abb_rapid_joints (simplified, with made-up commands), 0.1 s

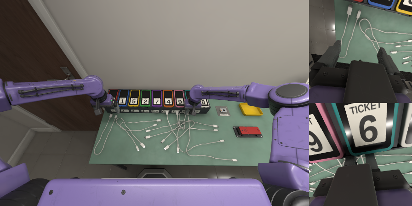R joints 98 36 46 87 -62 -61 62, 524 -234 853, -1 0 -100, -3 -100 0, 26. L joints 122 53 41 113 -59 -74 70, 461 258 977, 0 0 -100, 0 -100 0, 94. Torso joints 836. Base. Head 0 55. Camera 123 0 1541, 57 0 -82, 0 -100 0
T_ROB_R: MoveAbsJ [98.1,35.9,45.8,86.9,-62.1,-61.0,62.2], v10, fine, tool0;
T_ROB_R: g_MoveTo 25.8;
T_ROB_L: MoveAbsJ [122.2,53.1,41.0,112.7,-58.9,-74.1,69.6], v10, fine, tool0;
T_ROB_L: g_MoveTo 94.0;
Set_torso [836.3];
Set_base [0.0,0.0,0.0];
Set_head [0.0,55.1];

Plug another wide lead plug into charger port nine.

T_ROB_R: MoveAbsJ [102.5,39.9,42.3,91.1,-61.5,-60.3,73.6], v200, fine, tool0;
T_ROB_R: g_MoveTo 28.8;
T_ROB_L: MoveAbsJ [122.2,53.0,41.0,112.7,-58.8,-74.1,69.7], v10, fine, tool0;
Set_base [0.2,0.0,0.0];
